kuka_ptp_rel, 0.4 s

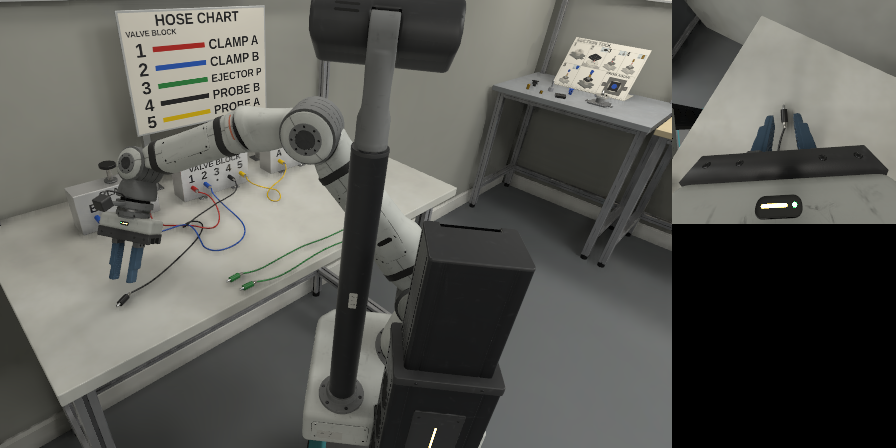R joints -82 33 83 34 67 -104, 28 612 920, -51 8 -86, 14 99 1, 27. Torso joints 353. Base. Camera -629 168 1513, 84 3 -54, 8 -99 7

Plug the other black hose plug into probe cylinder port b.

PTP_REL {A1 -0.73, A2 1.31, A3 2.26, A4 1.05, A5 -3.63, A6 -1.08}
